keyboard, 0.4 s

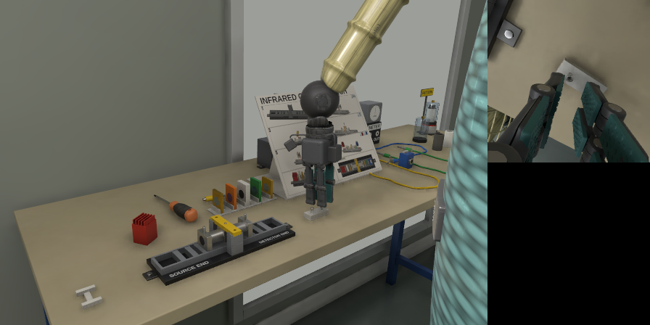R 184 372 859, 6 100 -4, 62 0 79, 22. Camera 433, 0 32 95, 100 0 0

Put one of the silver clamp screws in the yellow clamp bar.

> a2 f9 s2
